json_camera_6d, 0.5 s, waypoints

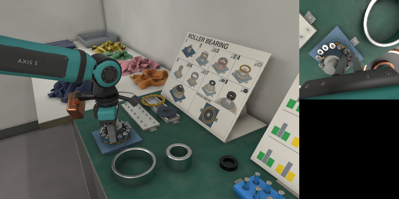R -115 118 770, 6 89 45, 1 45 -89, 19. Camera 486, -6 -89 -45
{"arm": {"position": [-0.115, 0.118, 0.770], "rotation": [0.998, -0.063, -0.017, 0.013, 0.454, -0.891], "gripper": 0.019}}

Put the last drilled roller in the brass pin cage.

{"arm": {"position": [-0.115, 0.041, 0.762], "rotation": [0.998, -0.055, -0.032, -0.003, 0.455, -0.890], "gripper": 0.019}}
